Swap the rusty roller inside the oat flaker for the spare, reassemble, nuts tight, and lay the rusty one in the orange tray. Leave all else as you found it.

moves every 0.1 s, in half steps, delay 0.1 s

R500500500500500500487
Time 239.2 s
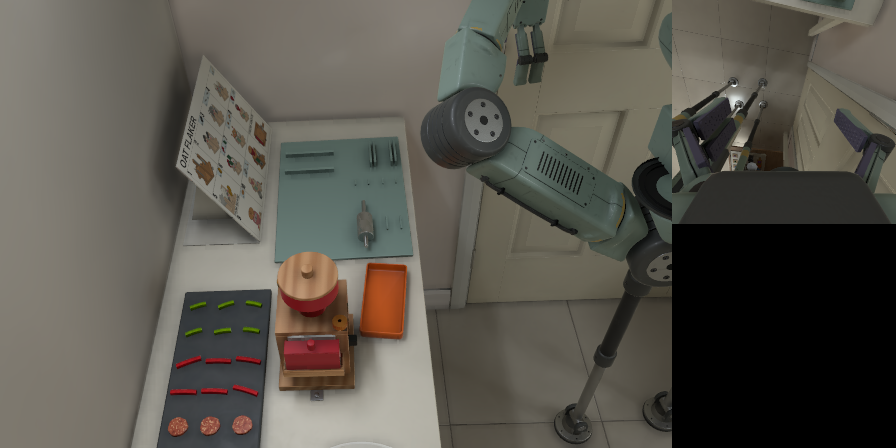C546 R570672507500600500483500599120e537647431

R488504483
R470508459500502500500
R451512432500504500500
R440516416500504500500
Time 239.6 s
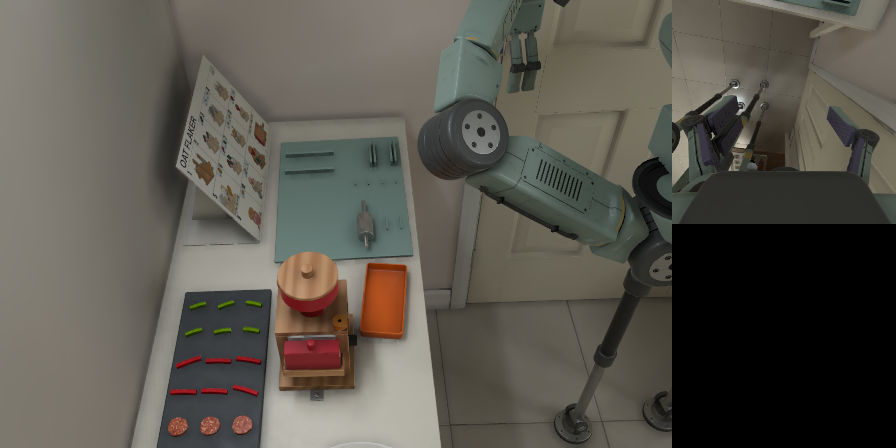C546 R564674499500600500485500599107e534651423

R432518406500504500500e484542402
R430518405500504500500e500526389
R431516402498504501500e521508380
R432516404498504501500e533502380
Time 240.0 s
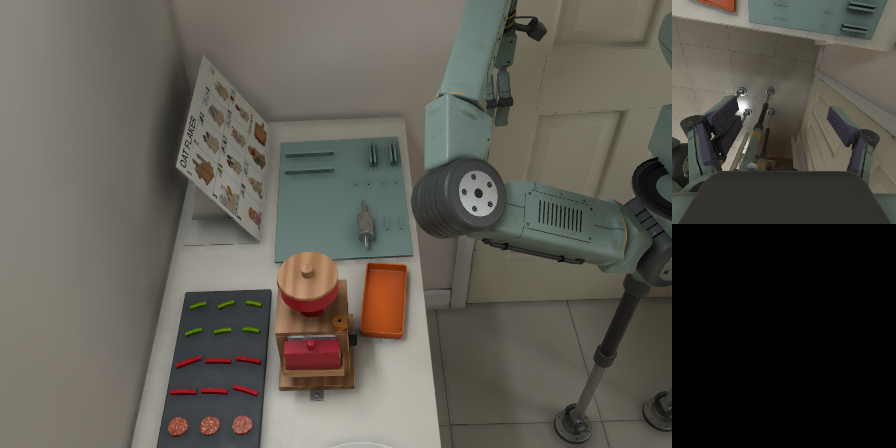C546 R550677480500600501487499599107e534657401

R431518402498504501500e540504387
R432518404498506501500e548502393
R432518404e551502404
R432518406498504501500e556500413
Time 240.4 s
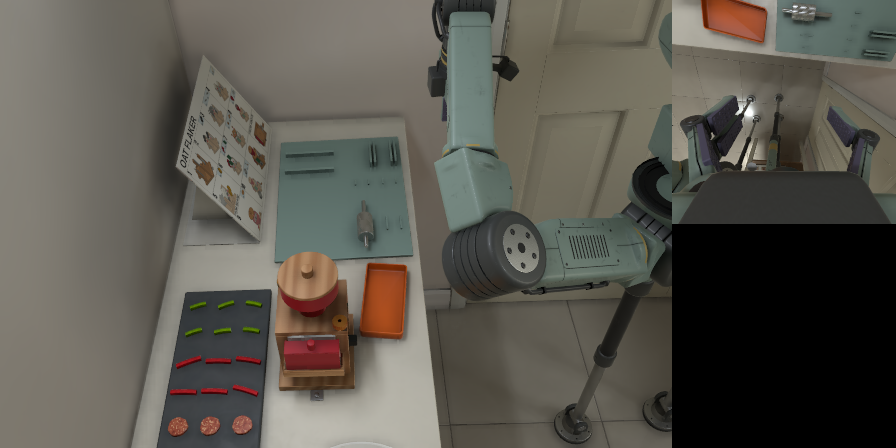C546 R536681460500600500491500600107e543658379

R430518405498504501500e561496420
R432516404500504500500e554504432
R432516406500504500500e551504442
R430518405498504501500e545506450
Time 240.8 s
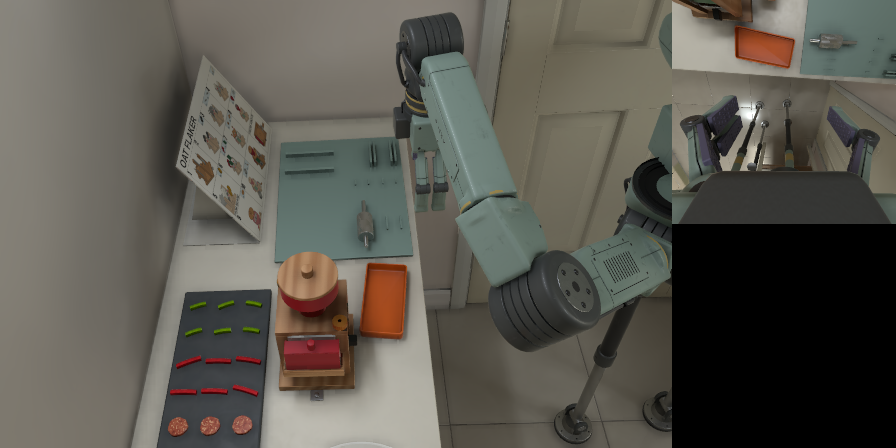C546 R522685441501600501494499600107e554659364

R432518406499504503500e537510459
R432518406499504503500e540502466
R432518406498504501500e531504473
R432516406498506501500e518516477
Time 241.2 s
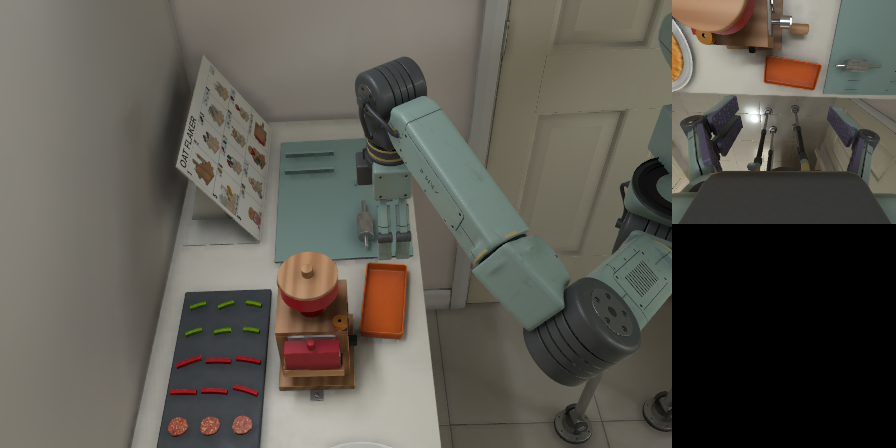C546 R508688421501600500497500600107e562660356

R438516417e512512484
R452512435e517492493
R471506461499502503500e514484498
R487502485e508490499
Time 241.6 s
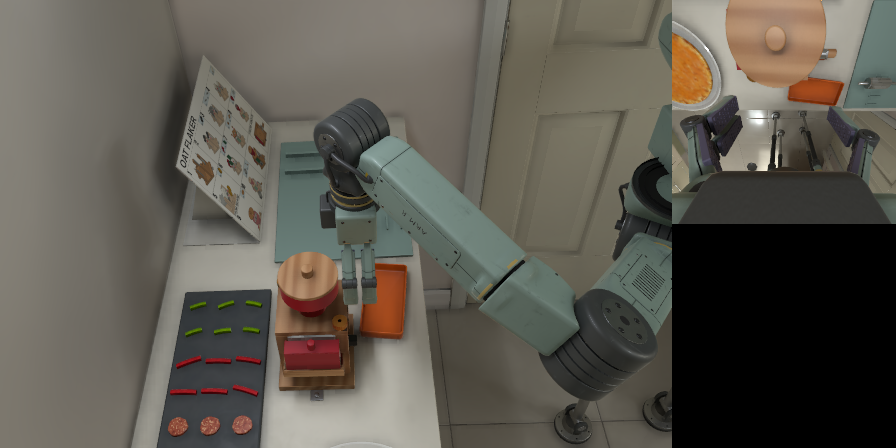C546 R498691407501600501500499600107e564661354

hold
hold
hold
hold
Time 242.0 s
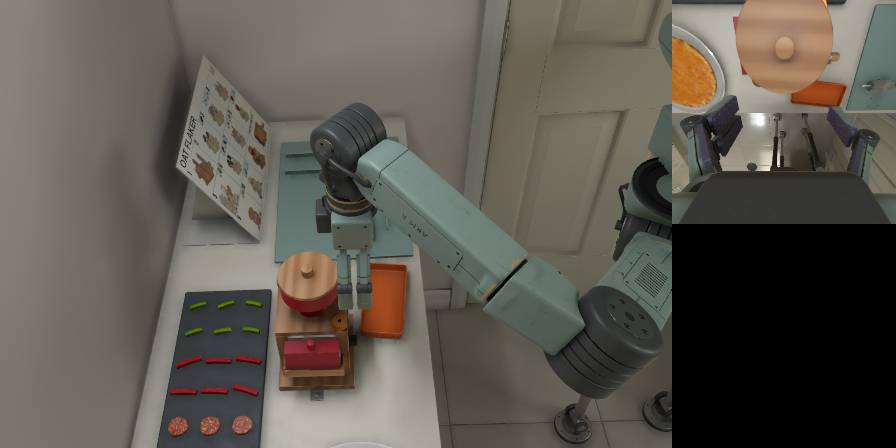C546 R498691407500600500500500600107e565660354

hold
hold
R501500502
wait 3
R477506499
R453514498
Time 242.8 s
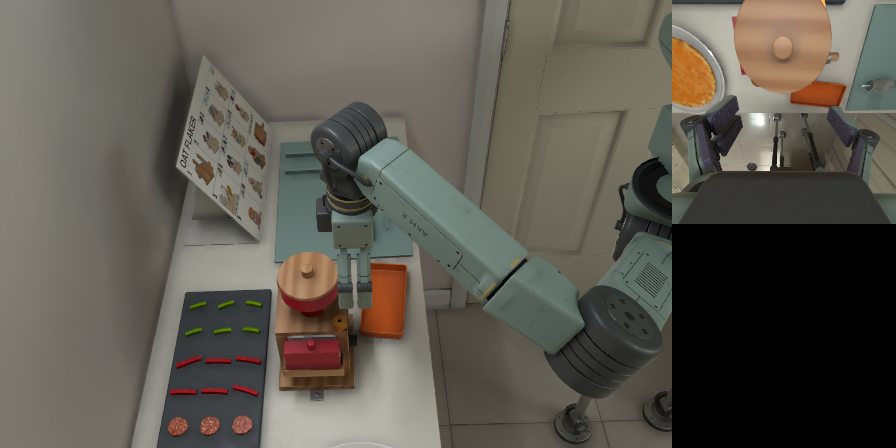C546 R496691407500600500500500600107e564660355

R439522498
R439522500
R444520501
R452516501
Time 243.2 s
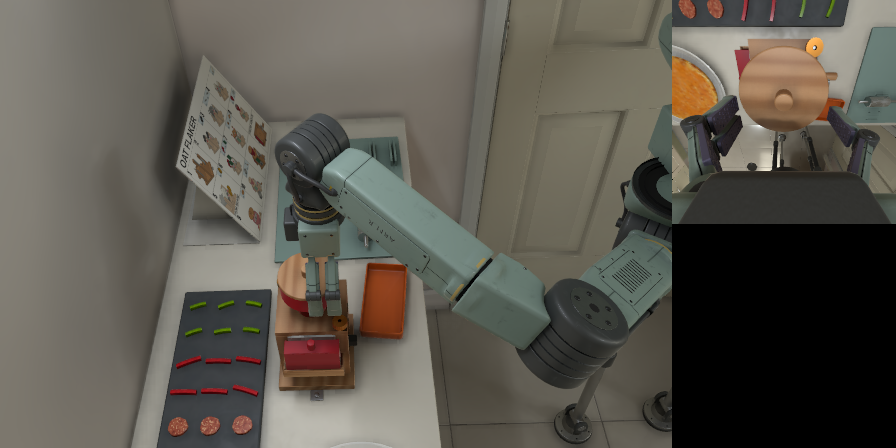C546 R484696407500600500500500600107e556663360

R472510498
hold
hold
R500500500500500500469
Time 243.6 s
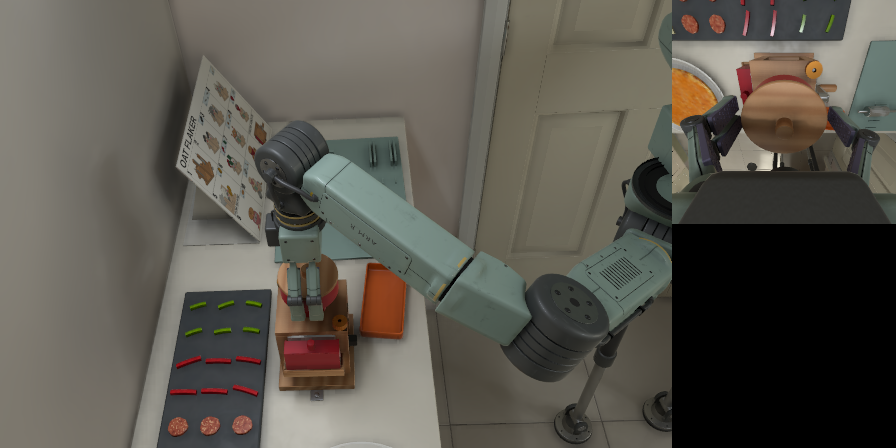C546 R481697407500600500500500600107e554663361

hold
hold
hold
hold
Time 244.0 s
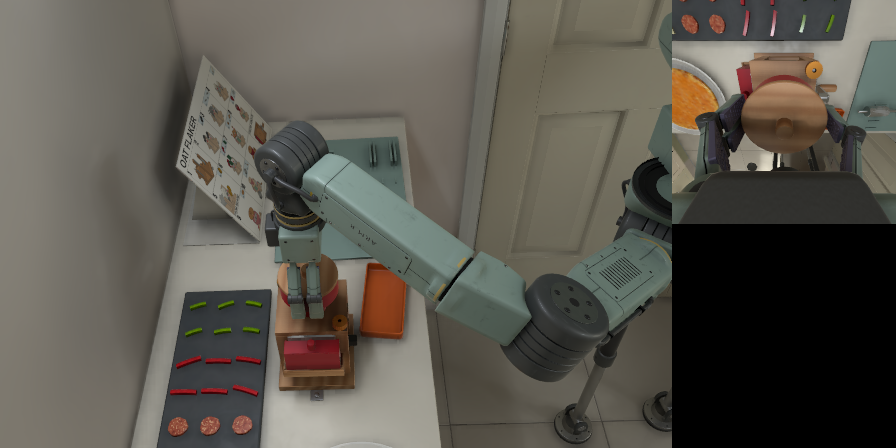C546 R481697407500600500500500600087e554663361

hold
hold
hold
hold
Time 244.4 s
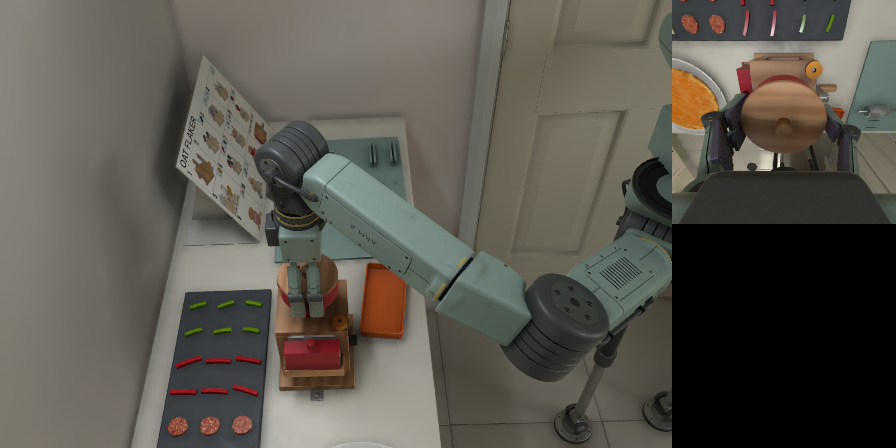C546 R481697407500600500500500600086e554663361

hold
hold
R500500500
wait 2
R500476500
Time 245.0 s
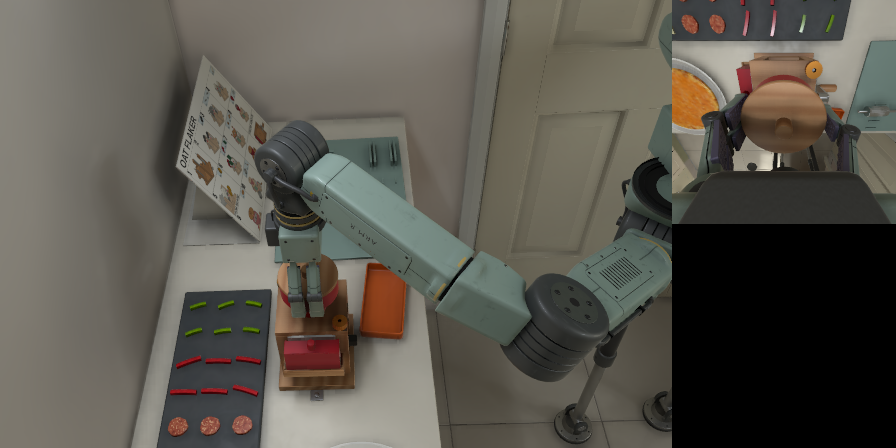C546 R481697407500600500500500600086e554663361

R499454504
R503450529
R507470556
R509490587
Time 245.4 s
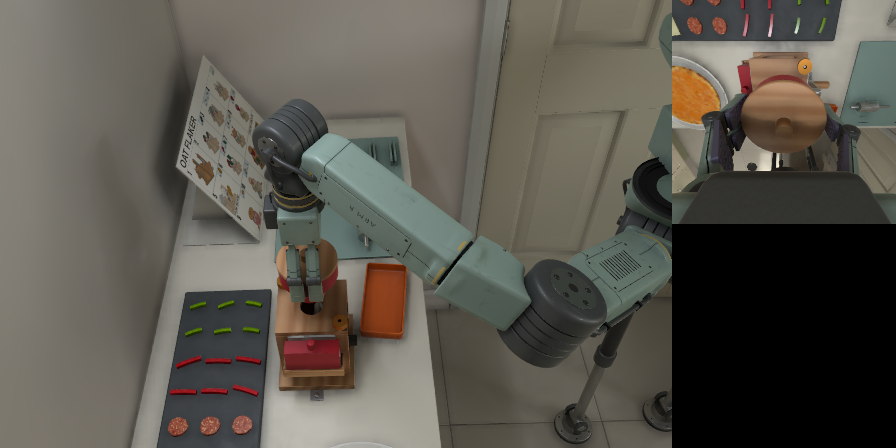C546 R481689412500600500500500600086e552659366

R512502605
R513512613
R514518615
R513520613
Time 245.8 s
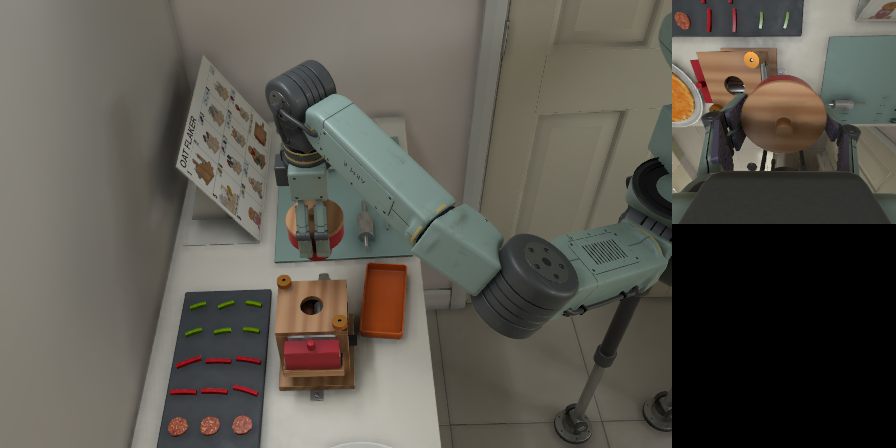C546 R484691434500600500500500600086e545658375

R514522615
R514522615e467496563
R514524615e469496567
R512524616
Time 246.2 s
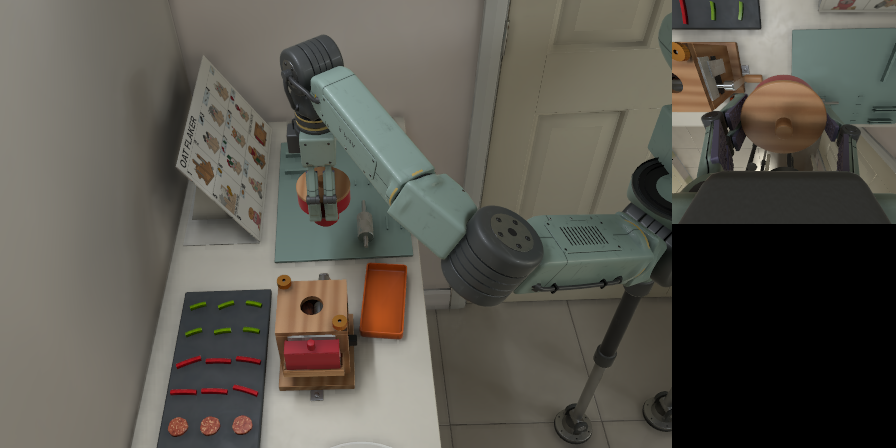C546 R486696458500600500500500600086e538658388

R512526616
R512528610
R514530609
R513532613
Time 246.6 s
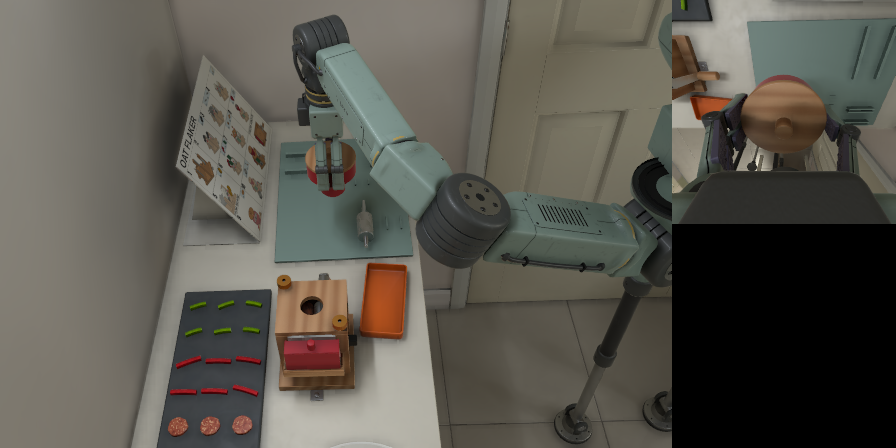C546 R489702482500600500500500600086e531660404

R512530612
R512532612
R512534610
R512538610
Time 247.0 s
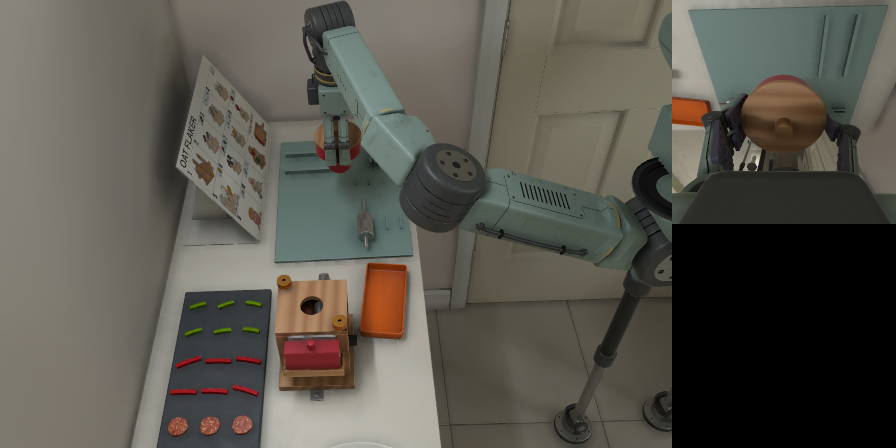C546 R491709504501600500500500600086e528663423

R512540610
R512544603
R511550595
R507550567
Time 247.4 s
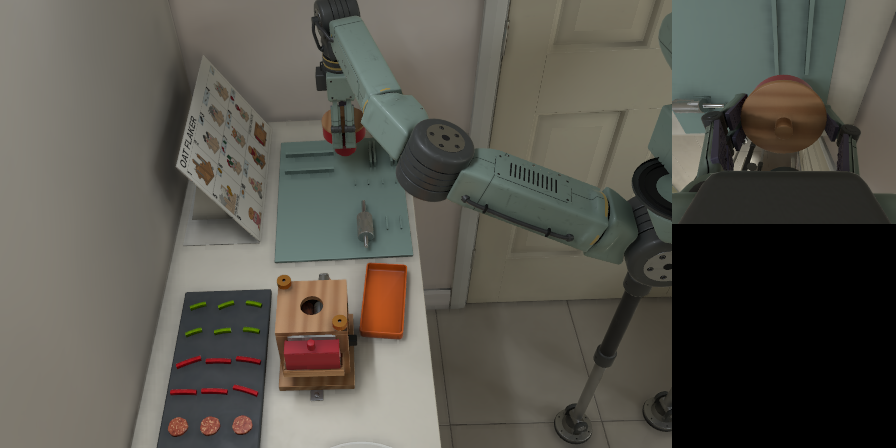C546 R494718526501600500500500600086e529669443

R504548539
R499534511
R501522502
R497508499
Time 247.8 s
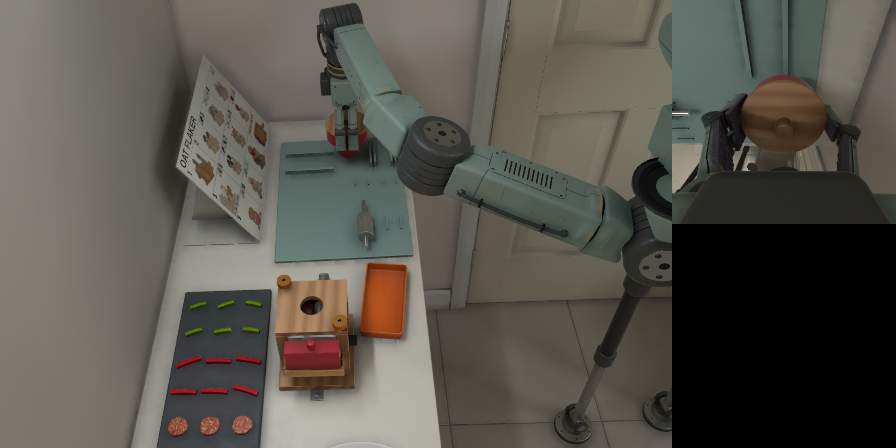C546 R495726531500600500500500600086e529674447

hold
R499500498
hold
R500502500500500500521
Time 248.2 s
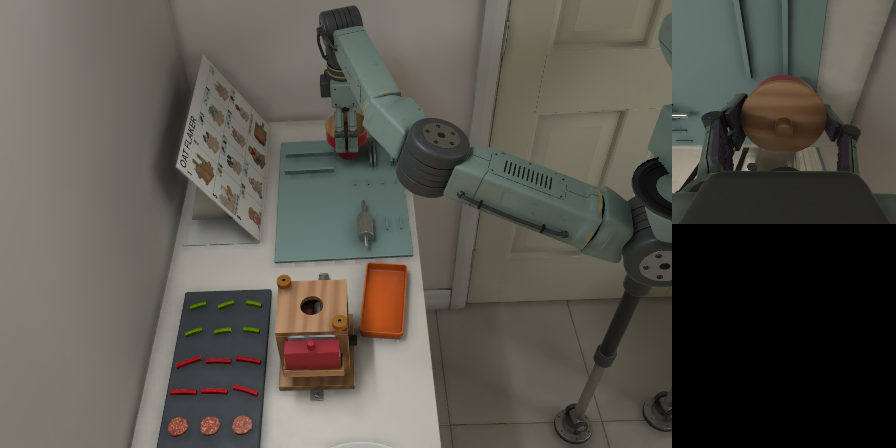C546 R494727531500600500500500600086e528674447

hold
hold
hold
hold
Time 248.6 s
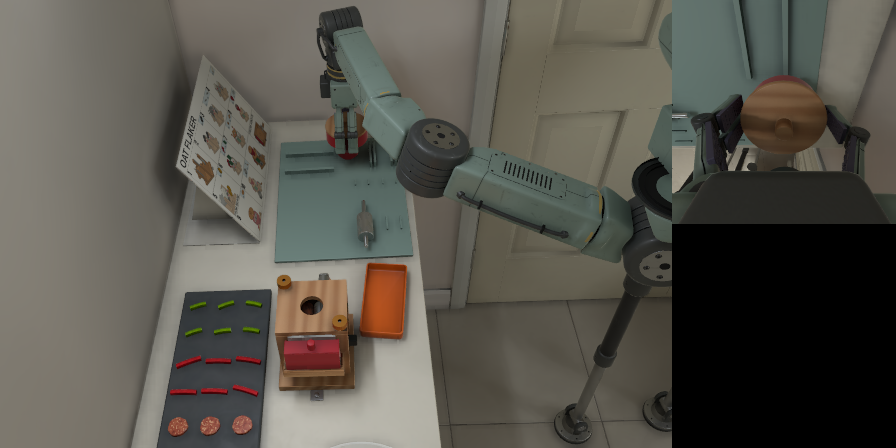C546 R494727531500600500500500600105e528674447

hold
R500494500
R500466500
R499436496
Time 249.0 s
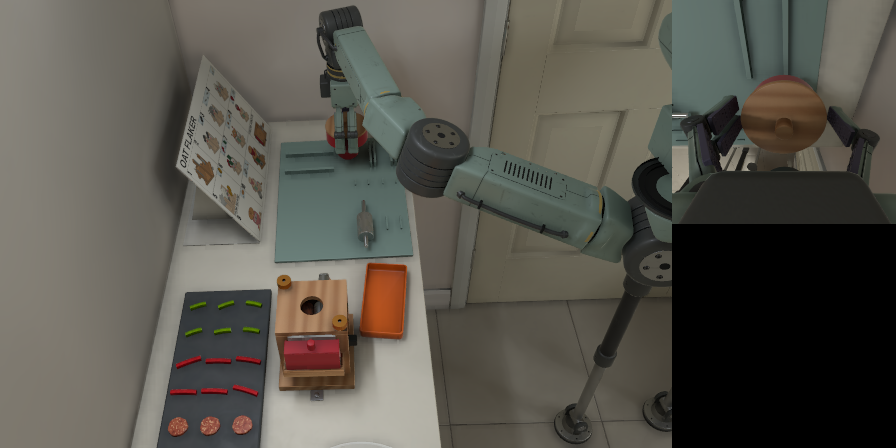C546 R494725531500600500500500600107e529673447

R496428474500502500500
R489440445500504500460
R482452416500504500460
R477458400500506500460
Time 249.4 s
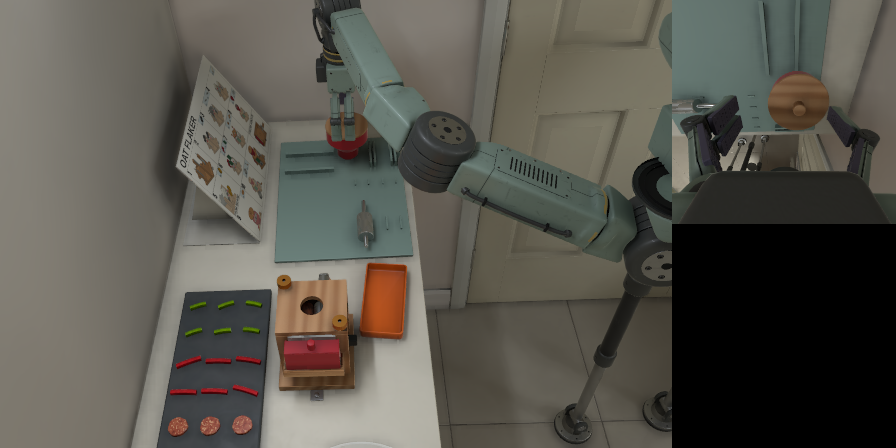C546 R492712521500600501502499600104e529666439

R476462390500506500460
R474468386497506499460
R475472382497506499460e508478405
R476472384499506498460
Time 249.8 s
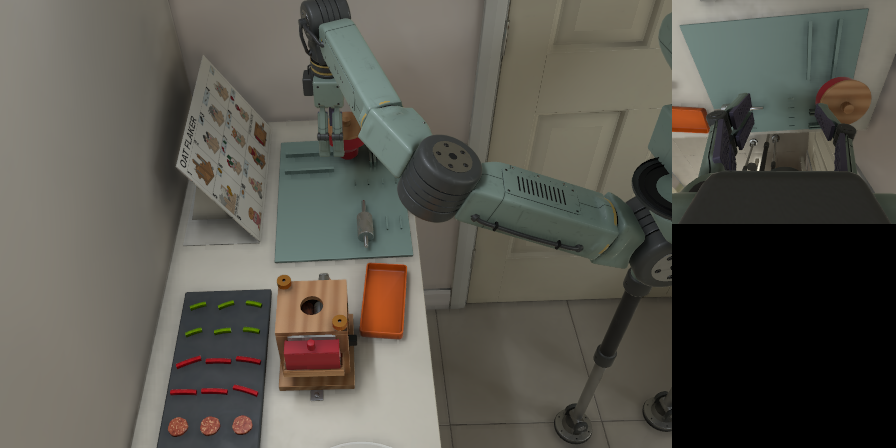C546 R487705498500600500507500600071e529662419

R477474388499506498465
R473476383499506498500
R473478383498506501500
R474480385498506501500
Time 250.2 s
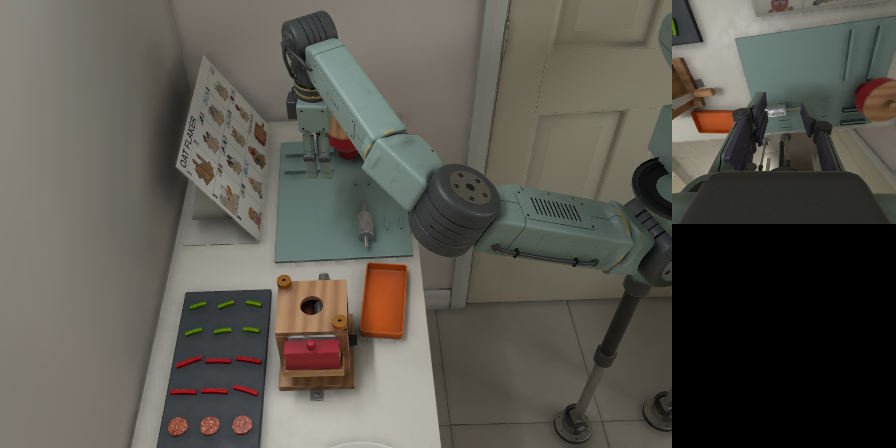C546 R482700474500600500511500599036e532660401

R476482386500506500500
R475484382499506498500
R475484380499506498500
R474486385498506501500
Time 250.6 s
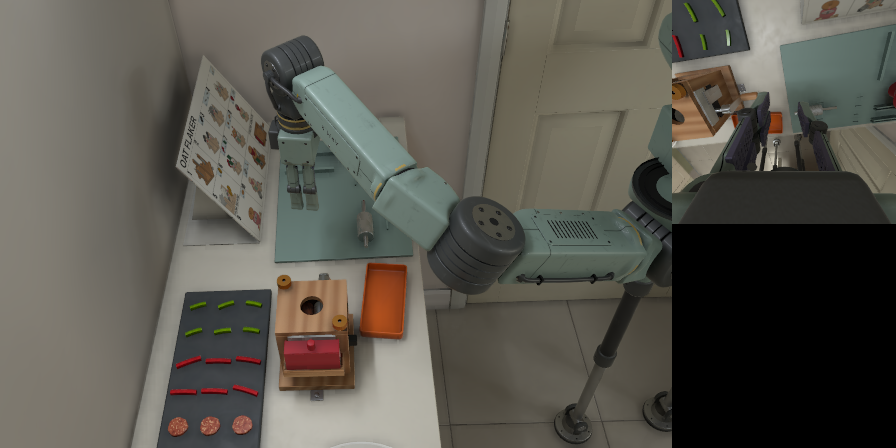C546 R477696450500600501515499599036e537660387

R473490383498506501500
R474494385498506501500
R475500388500506500500
R478508398500506500500
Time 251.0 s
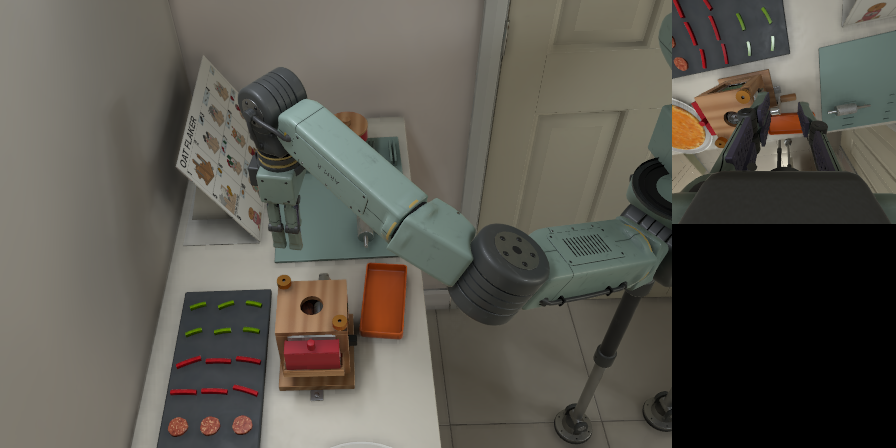C546 R472695427500600501520500598036e542662377

R486520429
R492528463498502501500
R496522489
hold
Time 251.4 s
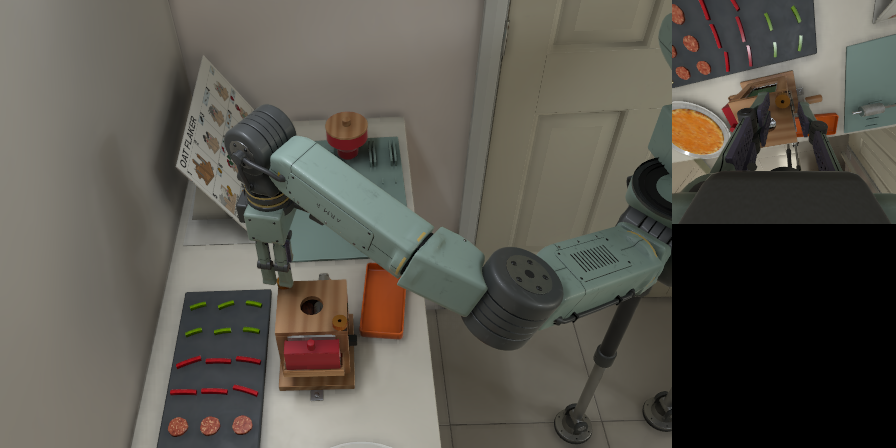C546 R470699417500600500521500598036e544664372

hold
hold
R500518500
R500536500
R500536500
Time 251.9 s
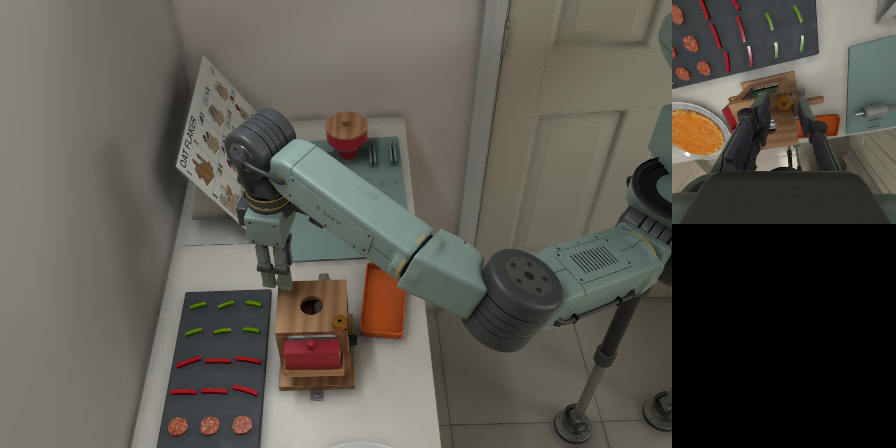C546 R470702417500600500521500598036e544666371

R501518502
R501506502
R500502500
hold
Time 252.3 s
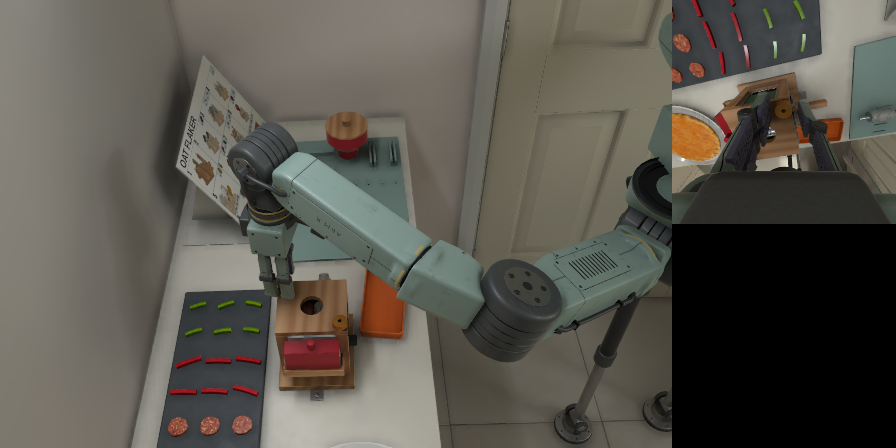C546 R470705417500600500521500598036e544667370

R500500500500500500464
R500500500
hold
hold
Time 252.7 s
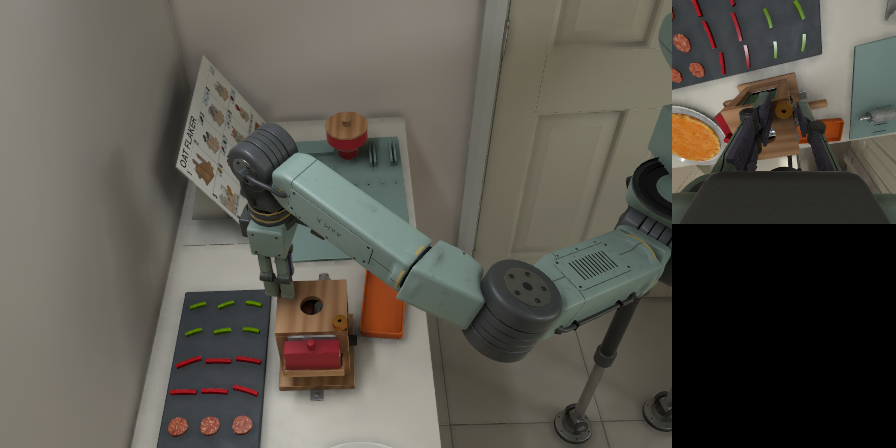C546 R470705417500600500521500598026e544667370

hold
hold
hold
hold
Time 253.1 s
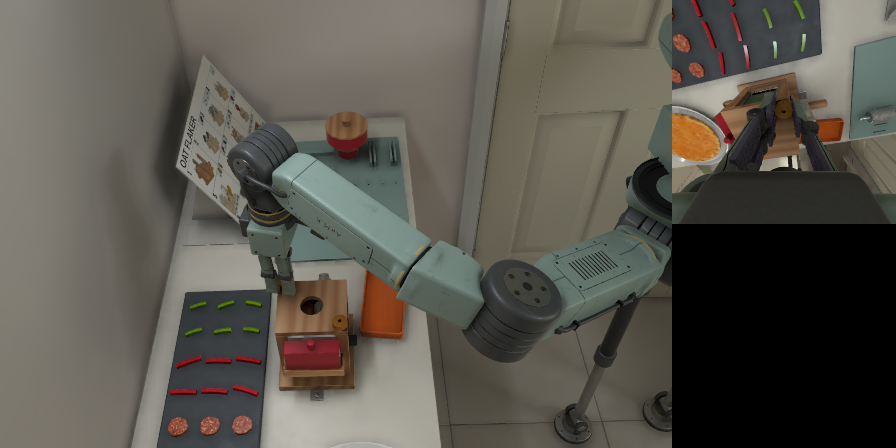C546 R470705417500600500521500598021e544667370

hold
hold
hold
hold
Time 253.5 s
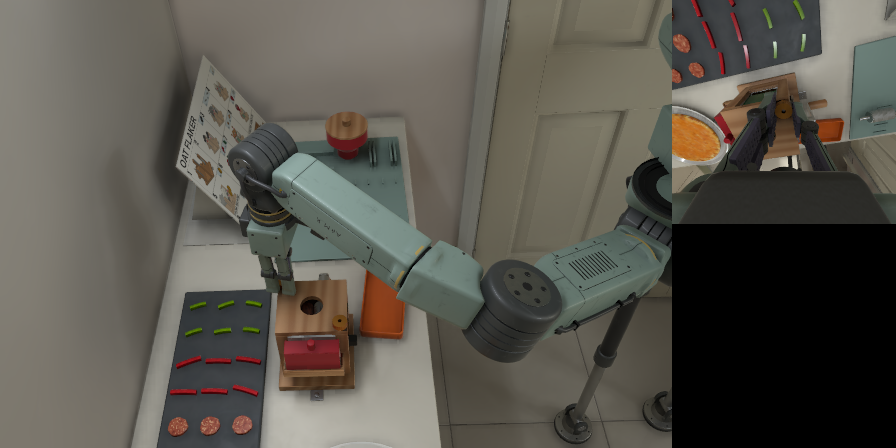C546 R470705417500600500522500598020e544667370

hold
hold
R501500497
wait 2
R501500497499450498500e505486503
R501500497499400498500
R501500497500374500500
R501500497500374500500
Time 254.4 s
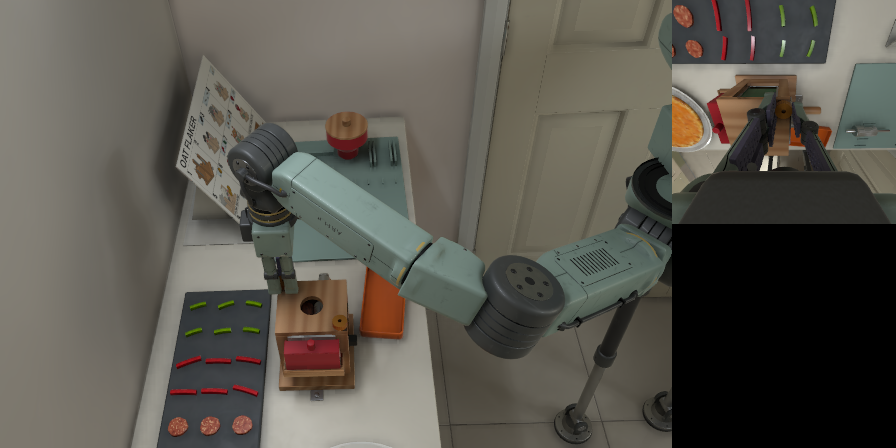C546 R470705417500600500478500598020e545664371

R501500497500372500500
R501500497500372500500
R501500497502372499500
R501500497502372499500
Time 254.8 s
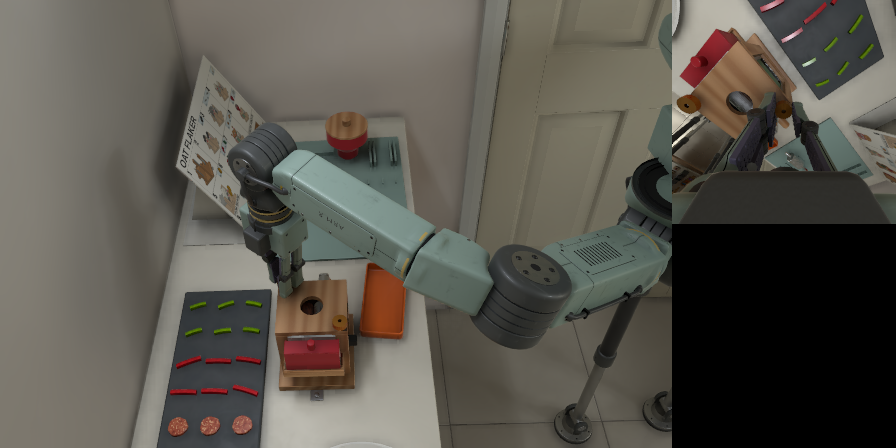C546 R470705417500600500410500544020e546660372

R501500497500372500500e502496499
R501500497500370500500
R501500497500370500500e499502498
R501500497500372500500
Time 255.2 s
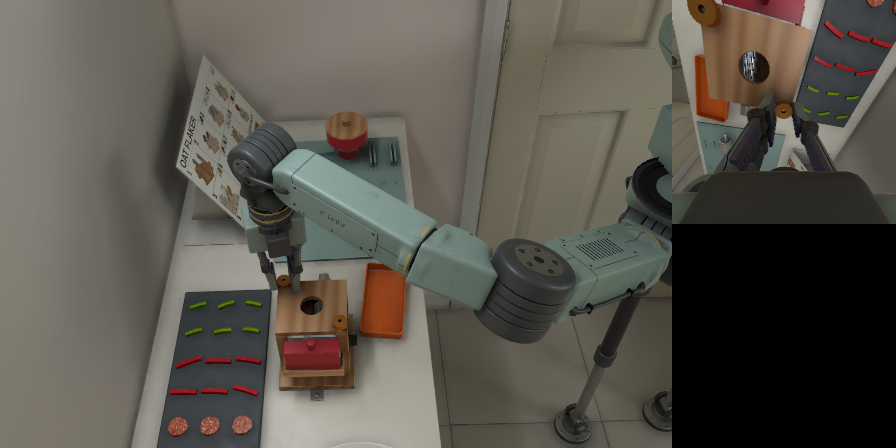C546 R470705417500600500409500458020e547659372

R500500500500370500500e503496501
R500500500500374500500e499506498
R499500498502374499500
R499500498502374499500e501502497
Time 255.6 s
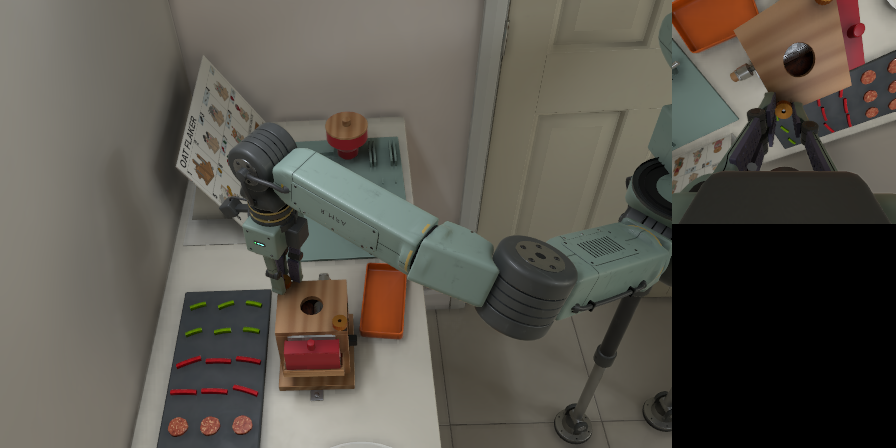C546 R470705417500600500477500403020e547659372

R499500498500372500500e500500500
R499500498500374500500
R499500498500374500500e499504498
R499500498500372500500
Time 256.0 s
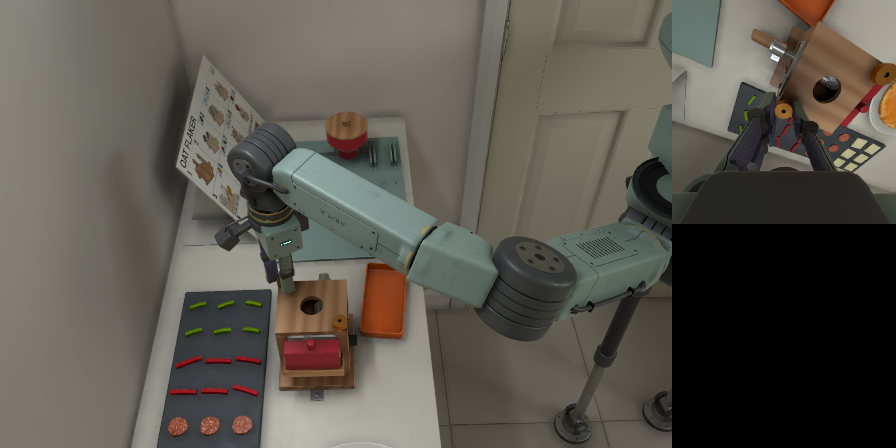C546 R470705417500600500562500421020e547658372

R499500498500372500500e500502500
R499500498500390500516e499506498
R499500498500470500500
R499502498500562500500
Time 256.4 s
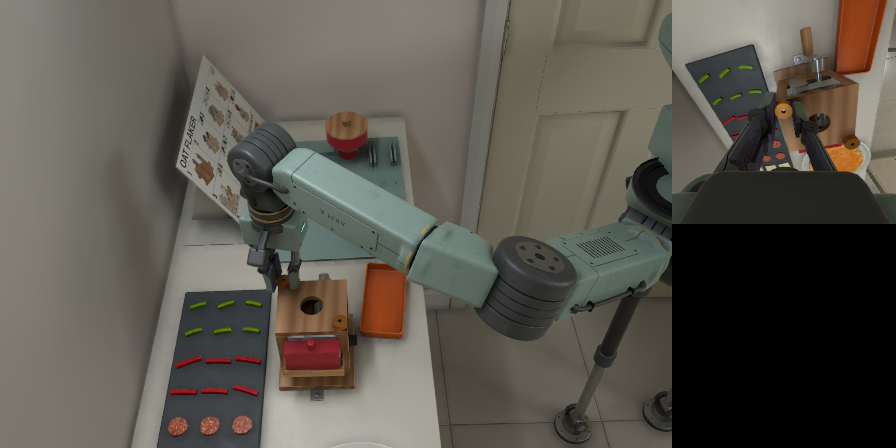C546 R470705417500600500599500489024e547660372

R500502500500616500500
R501500502500628500500
R501500502500626500500
R500500500500626500500
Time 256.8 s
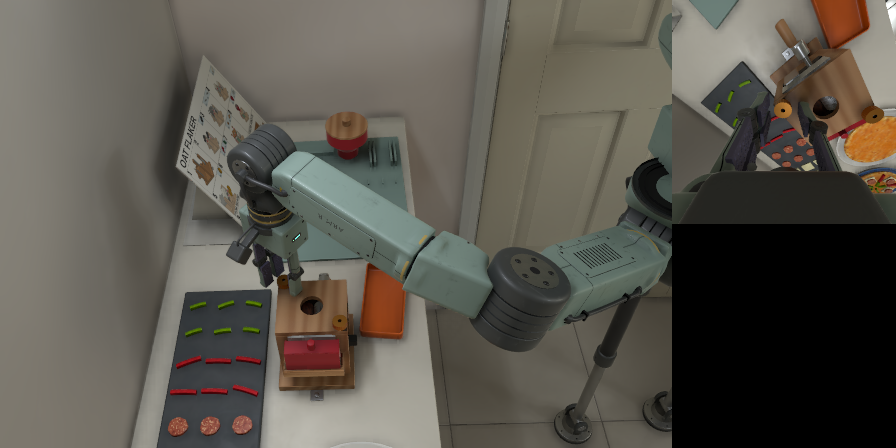C546 R470705417500600500563500422036e545664371

R500500500500626500500
R500500500500628500500
R500500500500626500500
R500500500500628500500
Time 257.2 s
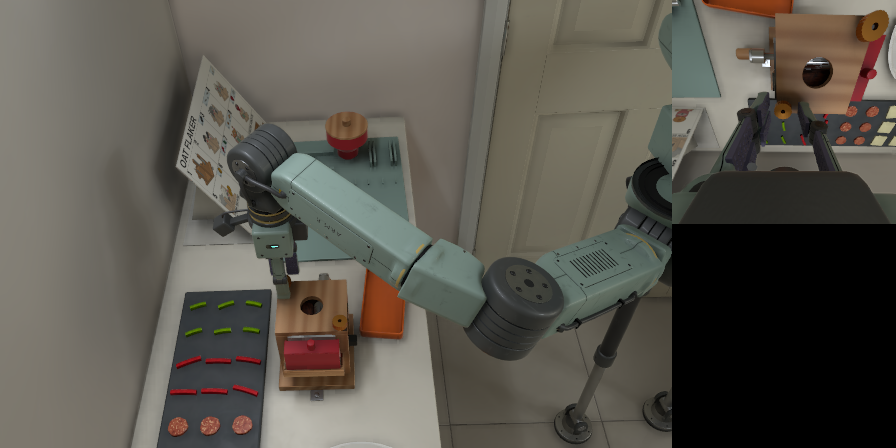C546 R470705416500600500479500402036e544668370

R500500500500626500500
R500500500501626502500e500494500
R500502500500626500500
R500500500500626500500
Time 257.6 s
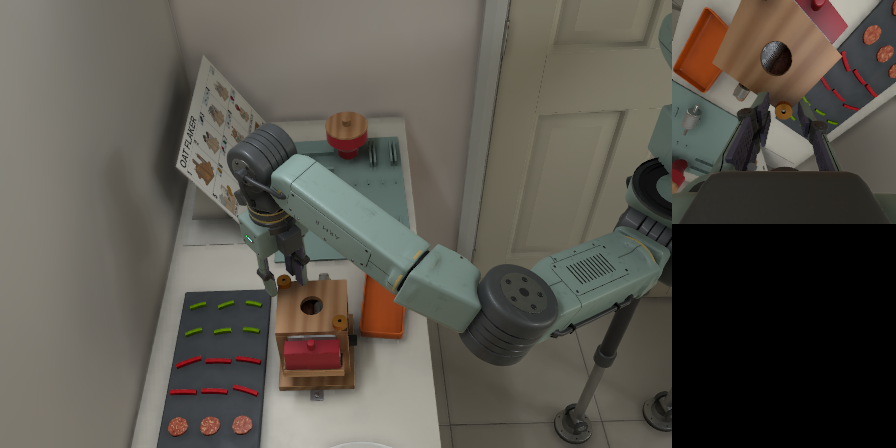C546 R470705417500600500410500456036e544668370

R499500503500626500500e498504501
R500500500500630500500e503490501
R500500500500626500500
R500500500500628500500
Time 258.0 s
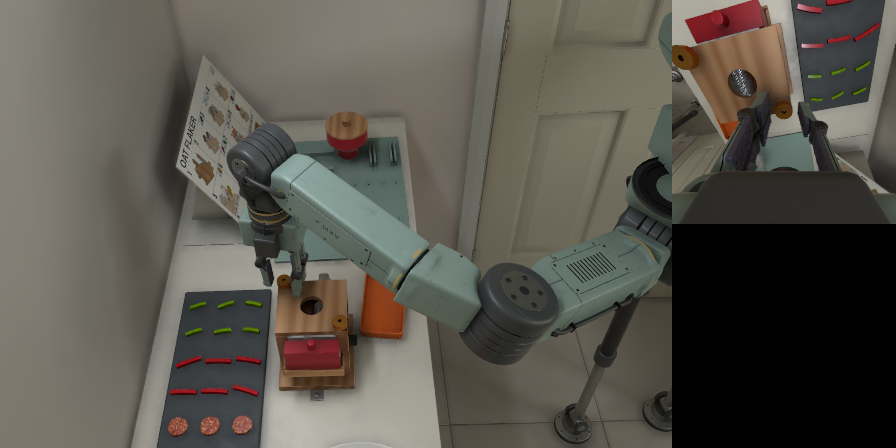C546 R470705417500600500409500542036e543668370

R500500500500628500500e499506498
R500500500500626500464e506492498
R500500500500626500500
R500500500500620500500
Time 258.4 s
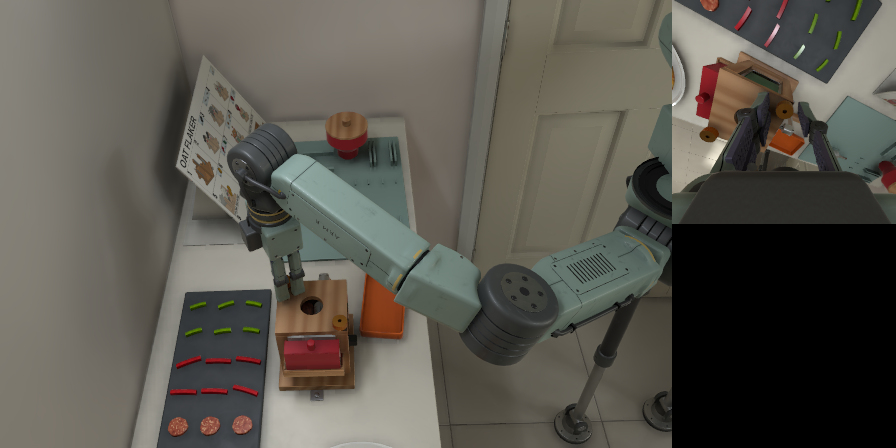C546 R470705417500600500476500597035e543668370

R500500500500578500500
hold
hold
hold
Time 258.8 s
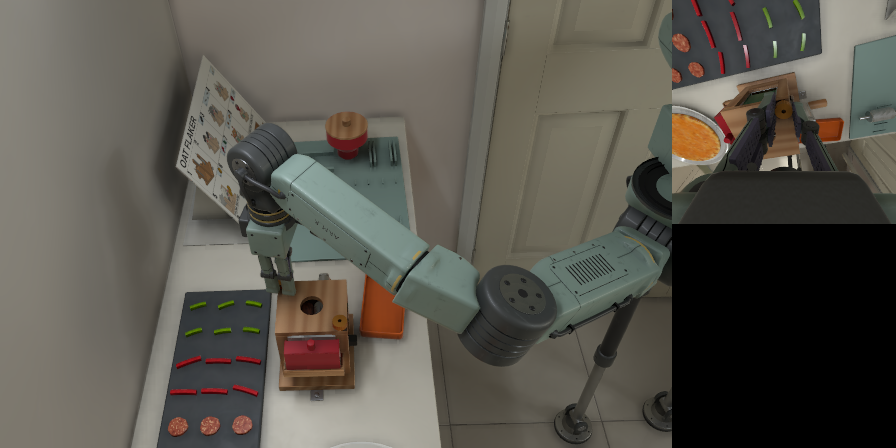C546 R470705417500600500522500598021e543670370

hold
hold
R501500497500450500500
R501500497500400500500
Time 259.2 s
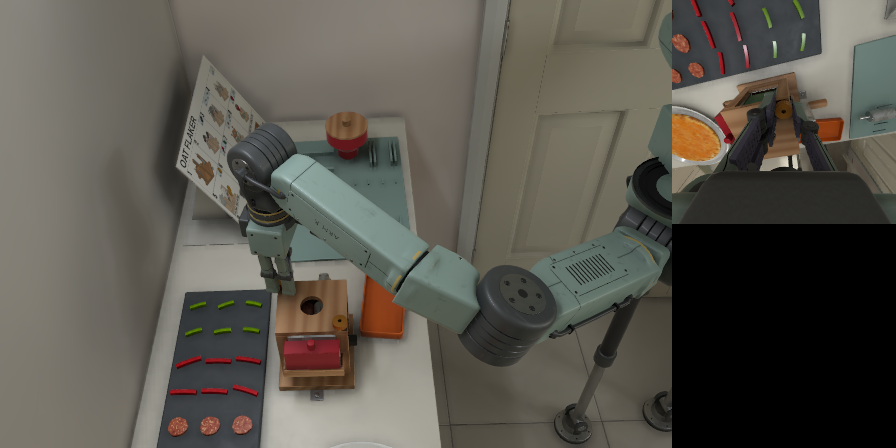C546 R470705417500600500520500598020e543670370

R501500497500372500500
R501500497500372500500
R501500497500372500500
R501500497500370500500
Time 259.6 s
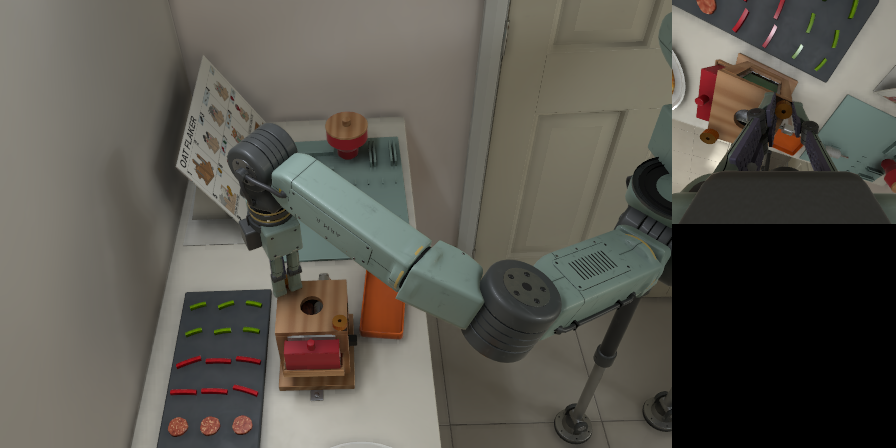C546 R470705417500600500439500579020e544666370

R501500497500368500500
R501500497500372500500
R501500497500370500500
R501500497500372500500e512472505
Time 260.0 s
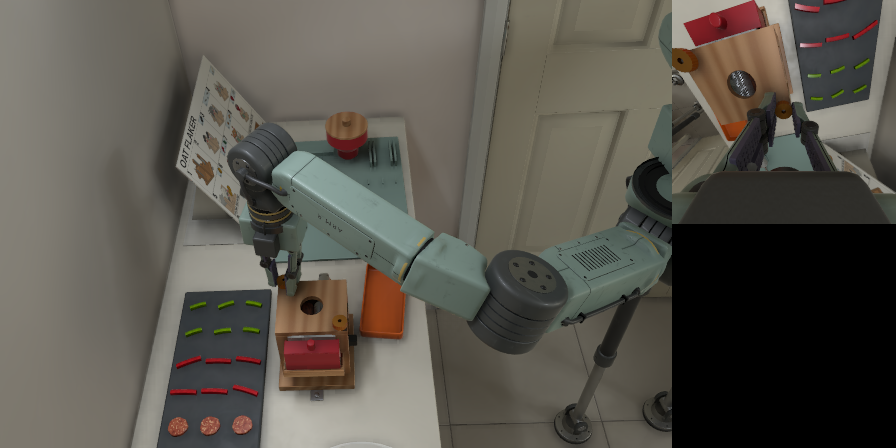C546 R470705417500600500400500502020e546662371

R501500497500370500500
R501500497500370500500e507486502
R501500497500368500500e502498499
R499500498500368500500
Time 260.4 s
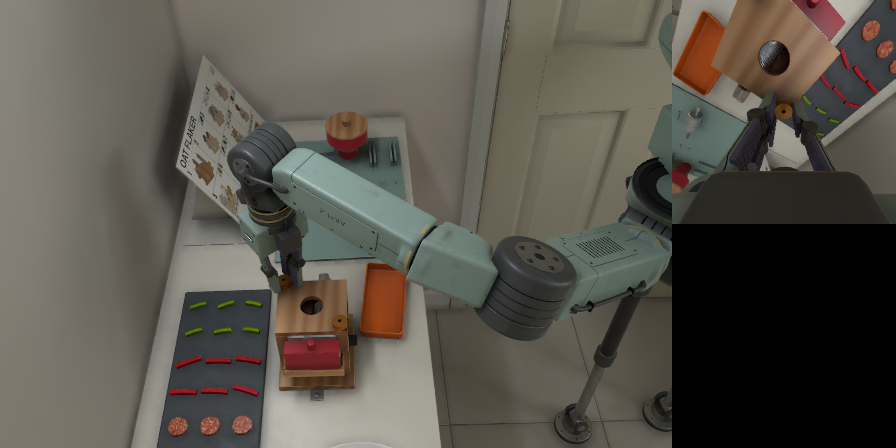C546 R470705417500600500437500422020e547659372

R500500500500372500500e501502497
R499500498500372500500
R499500498500370500500e500500500
R499500498501370502500e501502497
